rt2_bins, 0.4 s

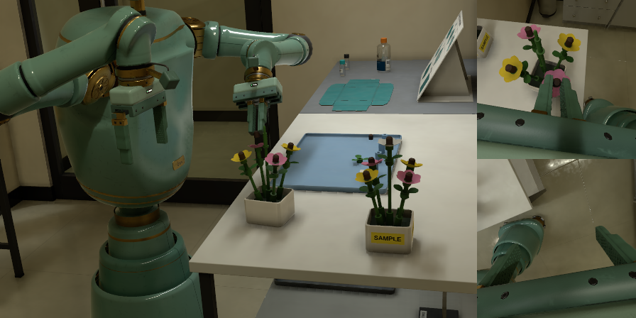R 361 -441 1083, 0 0 -100, 0 -100 0, 110. L 407 -45 1000, 21 -68 -70, -98 -13 -17, 12. Base. Camera 1047 -1428 1457, -42 84 -33, 90 42 -8

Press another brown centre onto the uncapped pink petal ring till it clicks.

0 128 128 128 128 128 128 0 127 126 123 131 125 130 254 128 128 128
